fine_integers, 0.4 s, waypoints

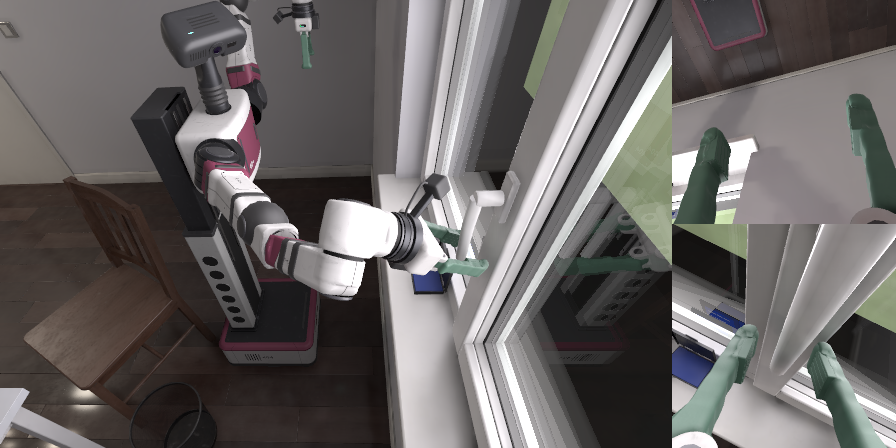R 576 -525 1262, 82 23 -52, 27 -96 0, 45. L 271 287 1271, 0 0 -100, 0 100 0, 100. Camera 413 -874 1675, -6 71 -70, 100 3 -6
57602,-52463,126166,-26028,-3620,-14575,4536,27081,28712,127119,9,31415,1,10000

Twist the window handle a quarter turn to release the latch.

57627,-52463,126161,-26109,-3645,-14477,136,27071,28749,127112,8,31414,-2,10000
